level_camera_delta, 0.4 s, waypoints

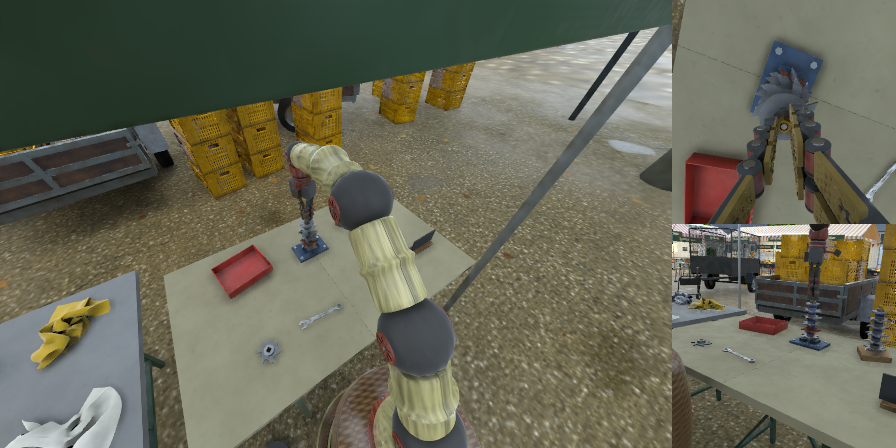R -120 641 673, -1 100 0, 84 1 -54, 12. Base. Camera 856, 0 71 70, 100 0 0

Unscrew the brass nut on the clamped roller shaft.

R500501500501445500510 B500500500
